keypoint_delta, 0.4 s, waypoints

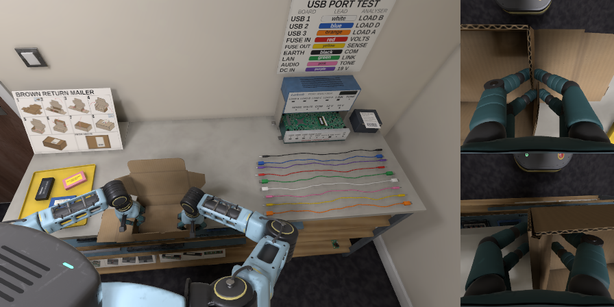R -126 977 366, -11 99 -1, -99 -11 -7, 33, tips 19 -19 129, 19 30 131, -19 31 131, -19 -19 129. L -353 959 379, 0 100 0, -100 0 -8, 0, tips 18 1 129, 19 -13 130, -19 -7 129, -19 8 130. Base. Camera 1849, 2 80 60, 100 -3 0

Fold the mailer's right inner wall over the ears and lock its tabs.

R501502500497500499506501500t500500500i500496499m500495499r500500500 L500502498500499499500499499t500495497i500507498m500508497r500492497 B500500500
